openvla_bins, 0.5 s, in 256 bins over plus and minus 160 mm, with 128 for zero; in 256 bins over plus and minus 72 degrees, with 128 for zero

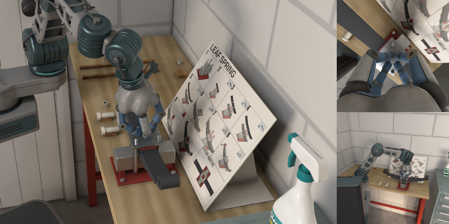R -63 45 1326, 15 73 67, 27 62 -73, 13, tips 0 -16 156, 16 0 157, 0 16 157, -16 0 156. Base. Camera 913, 5 -83 -56

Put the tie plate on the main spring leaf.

128 131 130 128 128 128 0 128 114 138 147 128 149 128 147 148 110 128 148 128 128 128
